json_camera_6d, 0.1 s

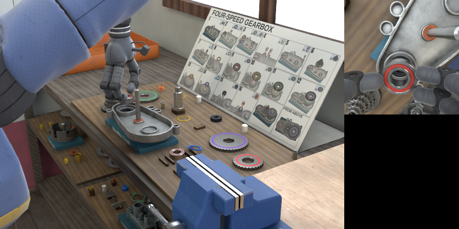R -138 -54 1374, 3 92 39, -41 37 -84, 40, tips 0 -36 161, 15 27 159, -15 26 159. Base. Camera 597, -2 -92 -40
{"arm": {"position": [-0.138, -0.054, 1.374], "rotation": [0.914, 0.134, -0.384, -0.405, 0.369, -0.836], "gripper": 0.040, "thumb": [0.000, -0.036, 0.161], "index": [0.015, 0.027, 0.159], "middle": [-0.015, 0.026, 0.159]}, "base": [0.000, 0.000, 0.000]}

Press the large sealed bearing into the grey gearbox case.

{"arm": {"position": [-0.136, -0.038, 1.380], "rotation": [0.914, 0.141, -0.379, -0.404, 0.375, -0.835], "gripper": 0.025, "thumb": [0.000, -0.020, 0.154], "index": [0.015, 0.016, 0.154], "middle": [-0.015, 0.015, 0.154]}, "base": [0.000, 0.000, 0.000]}
